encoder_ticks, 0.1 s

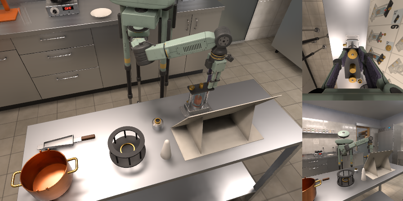R joints -15 110 -74 77 -74 110 -22, 530 458 190, 1 0 -100, 87 50 1, 33. Torso joints 617. Base. Camera 1381 363 886, -68 -17 -72, -24 97 0
1874,3297,1208,2924,1208,3294,1796,33,617,0,0,2048

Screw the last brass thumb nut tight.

1875,3299,1207,2922,1214,3293,1454,33,616,0,0,2048
